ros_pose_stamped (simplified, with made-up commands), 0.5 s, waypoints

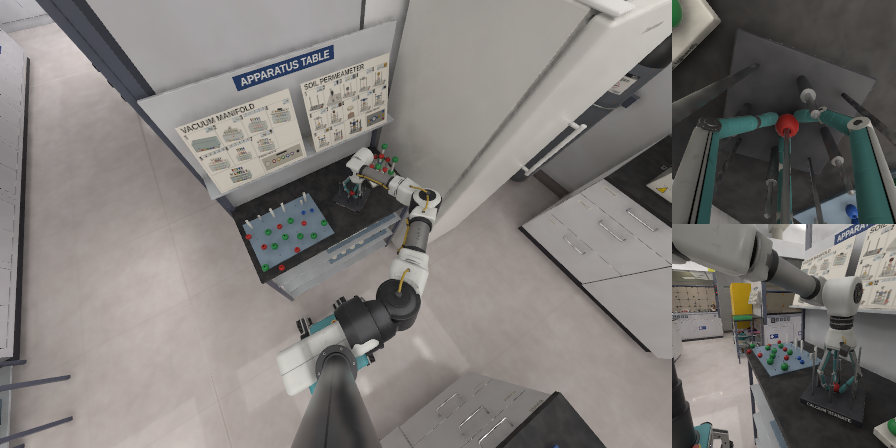R 640 -444 40, 8 7 -99, -43 90 3, 22, tips 0 -14 199, 17 10 199, -15 10 199. Base. Camera 35 -39 1111, 39 -19 -90, -45 -89 0
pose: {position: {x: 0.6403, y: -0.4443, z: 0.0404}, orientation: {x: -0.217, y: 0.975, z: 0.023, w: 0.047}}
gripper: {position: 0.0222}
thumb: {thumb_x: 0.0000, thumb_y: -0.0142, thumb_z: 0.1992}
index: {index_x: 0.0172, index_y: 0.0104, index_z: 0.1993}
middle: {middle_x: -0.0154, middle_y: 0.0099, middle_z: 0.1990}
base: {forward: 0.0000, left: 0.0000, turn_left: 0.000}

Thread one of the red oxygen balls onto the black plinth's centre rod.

pose: {position: {x: 0.6406, y: -0.4443, z: 0.0479}, orientation: {x: -0.217, y: 0.975, z: 0.023, w: 0.047}}
gripper: {position: 0.0266}
thumb: {thumb_x: 0.0000, thumb_y: -0.0169, thumb_z: 0.1993}
index: {index_x: 0.0184, index_y: 0.0113, index_z: 0.1994}
middle: {middle_x: -0.0179, middle_y: 0.0114, middle_z: 0.1992}
base: {forward: -0.0001, left: 0.0001, turn_left: 0.000}
